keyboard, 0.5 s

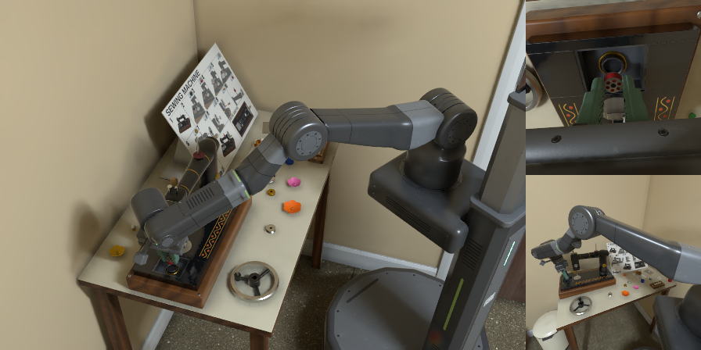R -235 1129 947, 6 98 20, -96 0 30, 19. Base. Camera 1231, 0 67 74, 100 0 0

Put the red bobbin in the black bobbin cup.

> d1 f22 x5
